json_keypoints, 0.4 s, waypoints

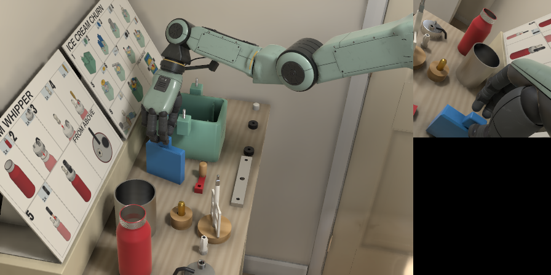R 732 -16 150, -1 1 -100, 6 100 1, 19, tips 20 36 148, 31 75 150, 8 75 150, -14 49 80. Camera 185 1074 1068, 29 -74 -60, -92 -40 4
{"arm": {"points": [733.0, -17.1, 269.6, 731.2, -36.2, 149.5, 733.6, 3.2, 149.7], "thumb": [19.9, 36.4, 148.2], "index": [30.6, 74.6, 150.0], "middle": [7.8, 75.2, 149.6], "ring": [-13.6, 48.5, 79.6]}}

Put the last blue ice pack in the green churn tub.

{"arm": {"points": [732.8, -17.0, 262.5, 731.5, -34.2, 142.4, 733.6, 1.1, 142.5], "thumb": [19.8, 41.0, 147.4], "index": [30.2, 71.4, 149.3], "middle": [8.1, 72.2, 148.9], "ring": [-13.6, 48.5, 78.8]}}
